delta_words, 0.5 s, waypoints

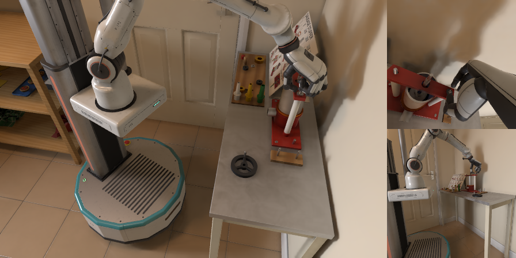R 383 621 784, 1 100 1, 92 -1 -39, 11, tips 24 43 155, 25 90 157, 9 62 105, -14 58 93, -30 56 85. Base. Camera 1594, -1 71 70, 100 1 0

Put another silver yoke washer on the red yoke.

R left 4 up 50 away 13 open 1t500501500i500501500m500500500r500499501l500499500
